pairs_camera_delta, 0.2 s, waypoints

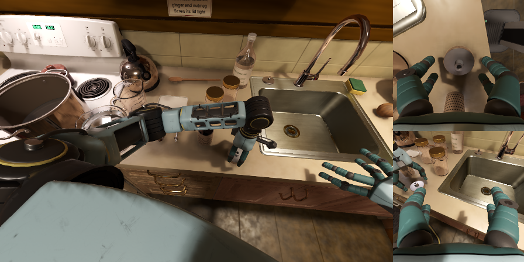R 419 93 435, -28 -44 85, 95 -26 17, 112, tips 19 -66 131, 19 66 131, -19 66 131, -19 -66 131. L 162 75 586, 1 55 83, -47 74 -49, 83, tips 19 49 131, 19 -50 131, -19 -49 131, -19 49 131. Base. Head 27 56. Camera 577, 0 -55 -83

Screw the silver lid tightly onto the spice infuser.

R: position x=+0 y=+0 z=+0 thumb thumb_x=+0 thumb_y=+0 thumb_z=+0 index index_x=+0 index_y=+0 index_z=+0 middle middle_x=+0 middle_y=+0 middle_z=+0 ring ring_x=+0 ring_y=+0 ring_z=+0 | L: position x=-1 y=+7 z=+10 rotation rx=+0.0 ry=+0.1 rz=+0.0 grip=-8 thumb thumb_x=+0 thumb_y=-3 thumb_z=+0 index index_x=+0 index_y=+4 index_z=+0 middle middle_x=+0 middle_y=+5 middle_z=+0 ring ring_x=+0 ring_y=-5 ring_z=+0 | base forward=+0 left=+0 turn_left=+0.0
